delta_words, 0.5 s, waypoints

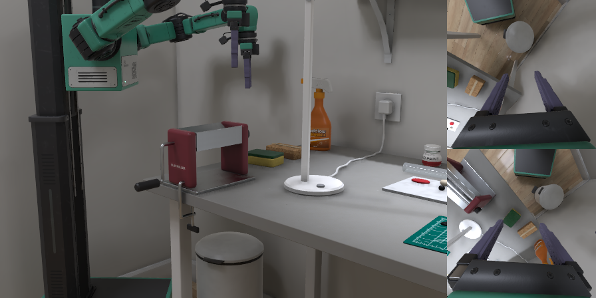R 31 52 1456, 0 100 0, 3 0 100, 80. L 84 137 1770, 4 100 -2, 11 1 99, 57. Camera 1080, 0 20 98, 100 1 0

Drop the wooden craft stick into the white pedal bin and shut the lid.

R near 1 tipaway 0 L right 31 down 65 near 153 tipnear 6 cw 26 tipright 15 close 27
